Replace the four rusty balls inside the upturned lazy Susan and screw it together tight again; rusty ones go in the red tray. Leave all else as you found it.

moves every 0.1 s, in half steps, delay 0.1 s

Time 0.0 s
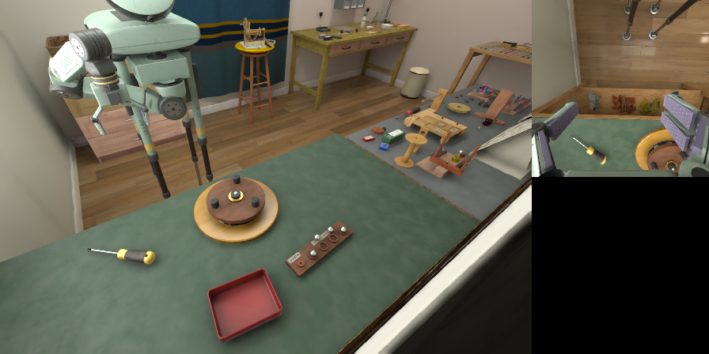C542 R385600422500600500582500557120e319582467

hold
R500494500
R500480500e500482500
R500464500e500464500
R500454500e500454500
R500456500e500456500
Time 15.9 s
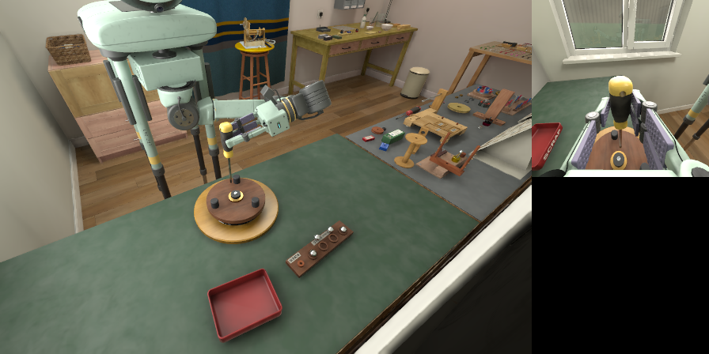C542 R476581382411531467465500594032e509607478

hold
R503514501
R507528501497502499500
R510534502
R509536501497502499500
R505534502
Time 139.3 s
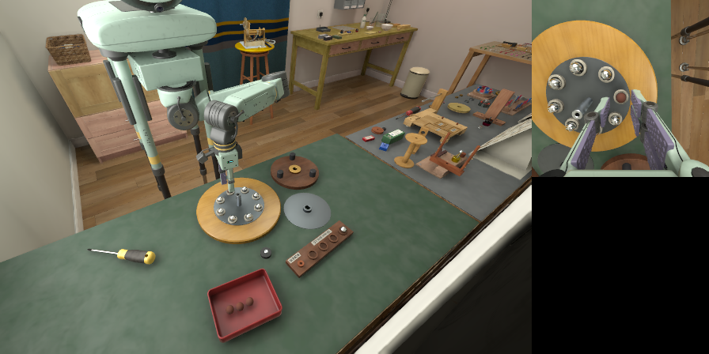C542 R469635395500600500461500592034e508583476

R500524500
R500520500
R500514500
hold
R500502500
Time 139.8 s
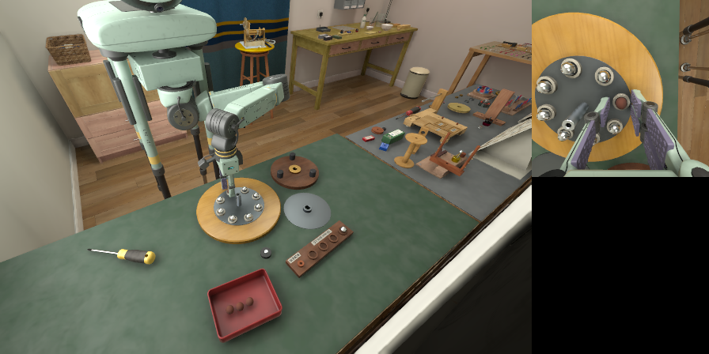C542 R470640394500600500461500592034e509586476

hold
hold
R500500500500500500476
hold
hold
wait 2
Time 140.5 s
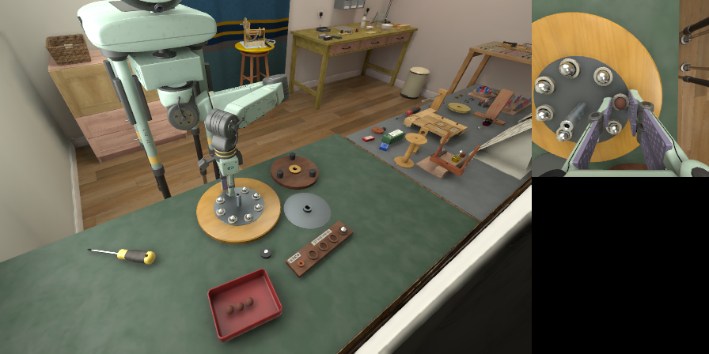C542 R469640395500600500461500592025e509586476

hold
hold
hold
R500498500
R500484500
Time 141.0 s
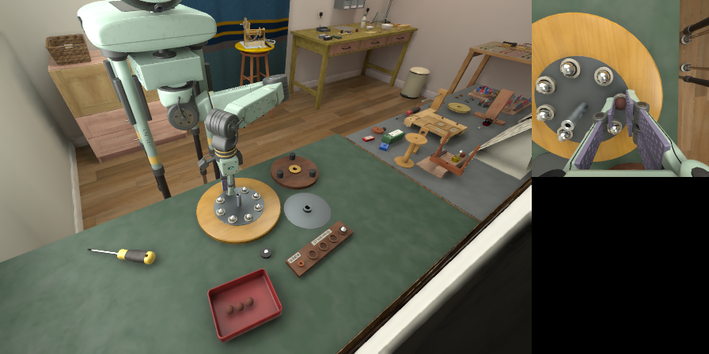C542 R470640394500600500461500592017e509586476

R500466500
R501448497
R501440493
R507446480
R511460463
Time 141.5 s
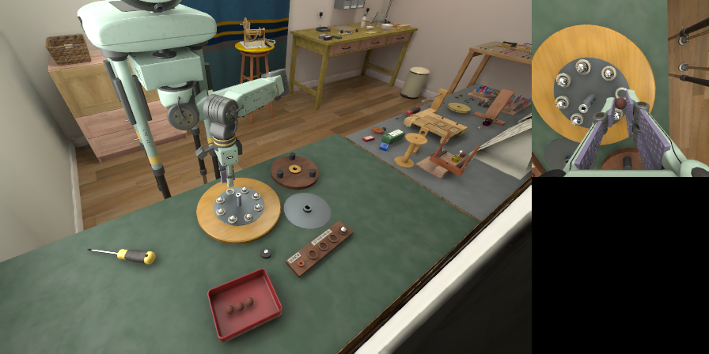C542 R470628393500600500461500592016e508581475

R519474440
R526484420
R530494410
R530498405
R529500403
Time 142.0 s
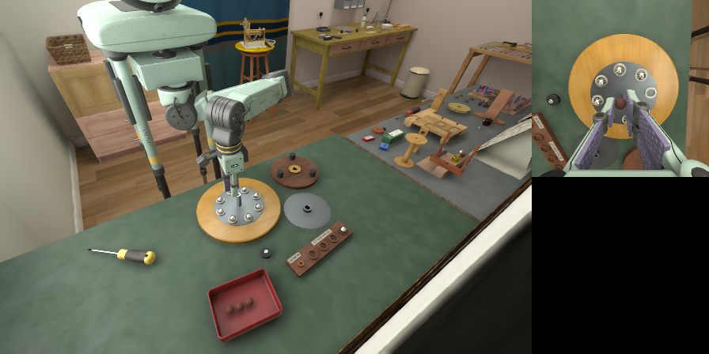C542 R476623374499600501461499592016e509577459

R528502406
R530502405
R530502405
R529500403
R529500403
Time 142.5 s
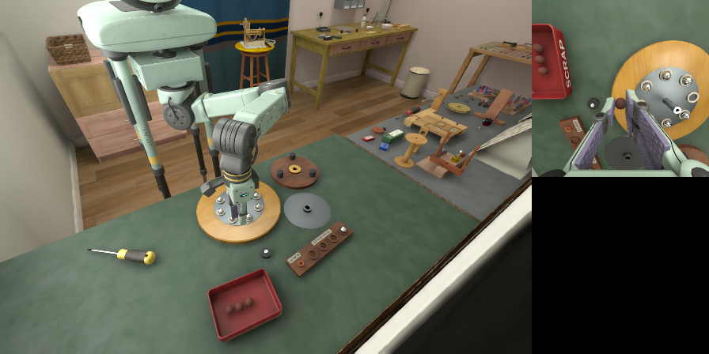C542 R484623349499600501461499592016e506577437

R532502405
R532502405
R530502405
R528504406
R528514415
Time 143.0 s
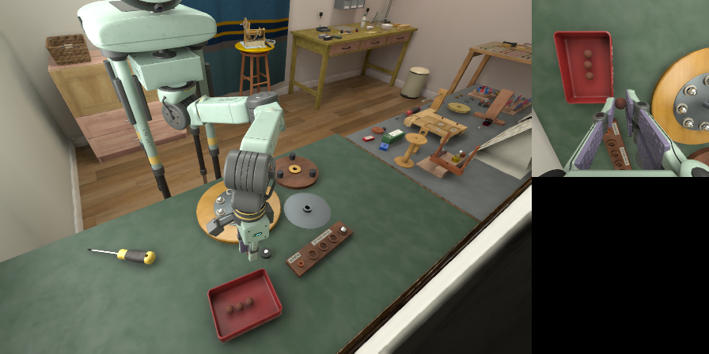C542 R492623324499600501461499592016e498578414

R525526425
R517538447
R510548468
R507554484
R504558494
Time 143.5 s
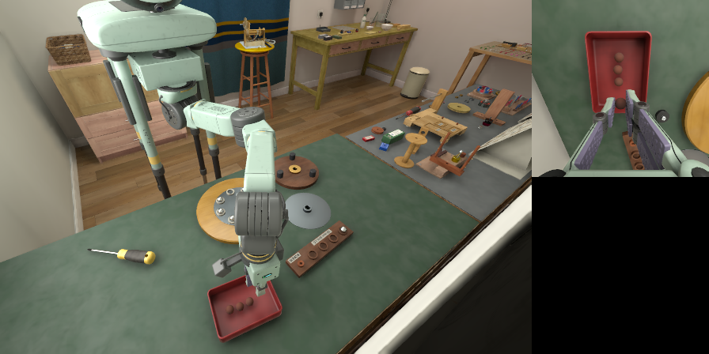C542 R496632309500600500461500592016e488583398

R500552500
R501542502
R501530502
R500520500
R499510498
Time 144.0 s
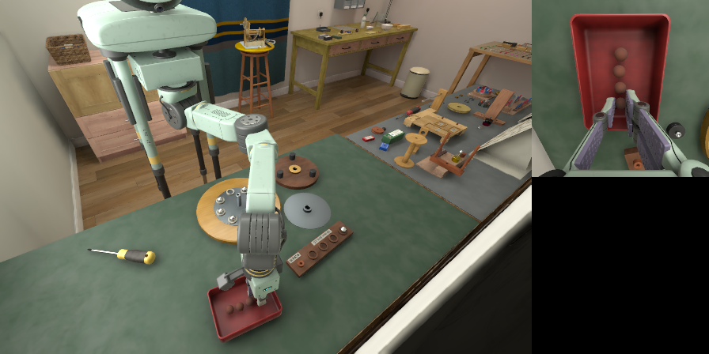C542 R497643309500600500461500592016e490589398

hold
hold
hold
R500502500500500500517
hold
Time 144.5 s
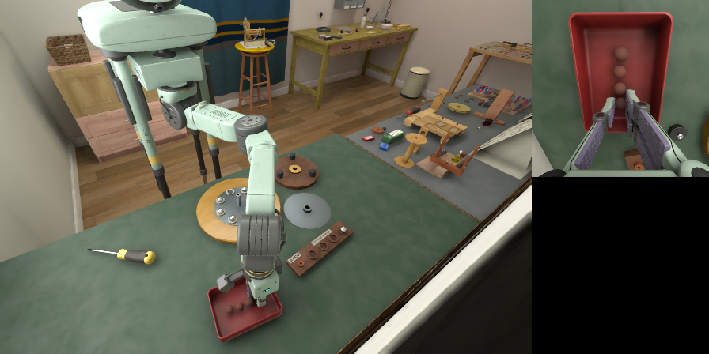C542 R497644308500600500461500592017e489589398

hold
hold
hold
hold
R500492500
R500476500
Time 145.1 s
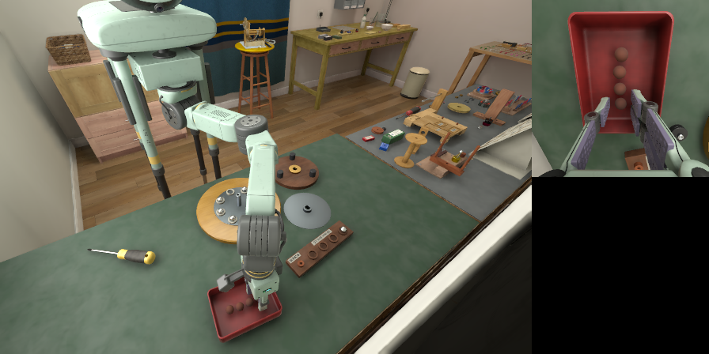C542 R497644308500600500461500592034e490589398

R501460502
R504448505
R513450512
R525460520
R544474534
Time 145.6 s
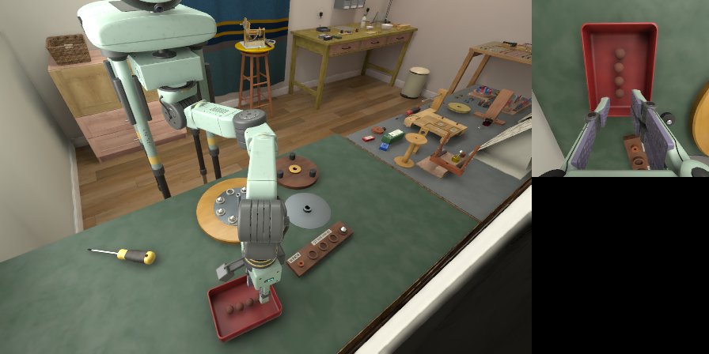C542 R498633310500600500461500592034e489584399

R563486548
R576494558
R581498564
R581500564
R583500565
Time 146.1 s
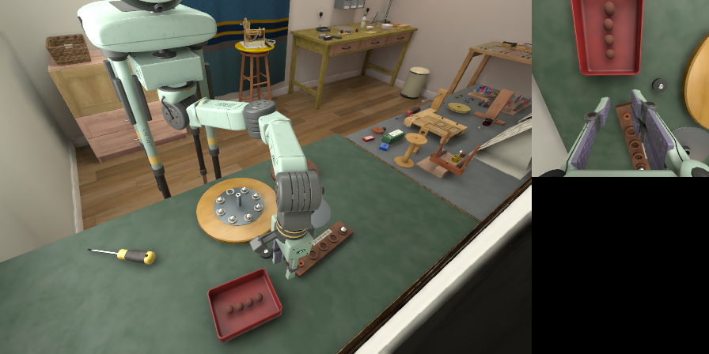C542 R514630323500600500461500592034e497582410

R581500566
R581500564
R583500565
R583502565
R578504563
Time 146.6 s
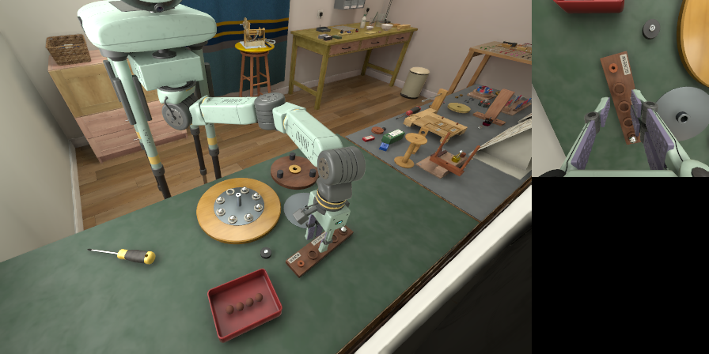C542 R537630340500600500461500592034e503583423

R574506558
R564510549
R549516540
R536520529
R525518518
